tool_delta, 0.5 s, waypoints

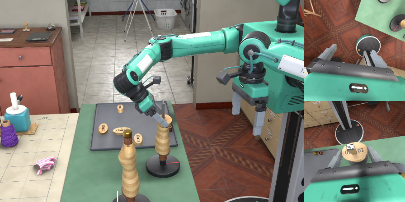R 37 664 1213, 64 77 7, 11 0 -99, 79. L 256 488 879, 0 100 0, -26 0 97, 110. Base. Camera 1714, 0 44 90, 100 1 0

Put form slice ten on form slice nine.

R498500502500500500511 L500500499500500500500 B500500500
